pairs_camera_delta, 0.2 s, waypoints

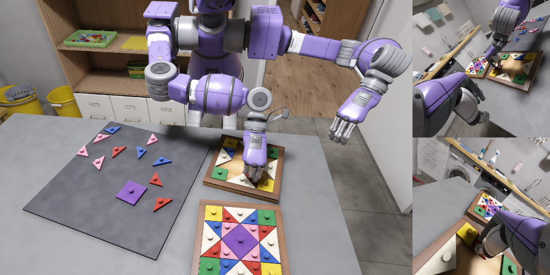R 145 112 765, -1 75 66, -15 65 -74, 1, tips 15 36 124, 16 61 125, 6 44 66, -10 41 59. L 381 -11 740, -1 74 67, 73 -45 51, 25, tips 15 -27 124, 21 -67 125, 4 -67 125, -12 -67 122. Base. Camera 638, 1 -74 -67

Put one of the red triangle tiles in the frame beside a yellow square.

R: position x=+0 y=+1 z=+0 grip=-1 thumb thumb_x=+0 thumb_y=+1 thumb_z=+0 index index_x=+0 index_y=-1 index_z=+0 middle middle_x=+0 middle_y=+0 middle_z=+0 ring ring_x=+0 ring_y=+0 ring_z=+0 | L: position x=+0 y=+0 z=+0 grip=-1 thumb thumb_x=+0 thumb_y=+0 thumb_z=+0 index index_x=+0 index_y=+0 index_z=-1 middle middle_x=+0 middle_y=+1 middle_z=+0 ring ring_x=+0 ring_y=+0 ring_z=+0 | base forward=+0 left=+0 turn_left=+0.0
